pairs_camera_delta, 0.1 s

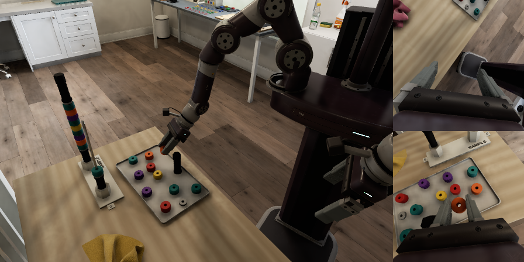R -129 68 1041, -61 75 23, -39 -54 74, 35. L 277 136 547, -28 57 77, 47 -62 63, 94. Base. Camera 763, 0 -80 -60

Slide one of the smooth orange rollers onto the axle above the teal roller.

R: position x=-21 y=-26 z=-41 rotation rx=+0.0 ry=-1.4 rz=-1.1 grip=-35 | L: position x=+0 y=+0 z=+0 rotation rx=+0.0 ry=-0.1 rz=+0.1 | base forward=+0 left=+0 turn_left=+0.0
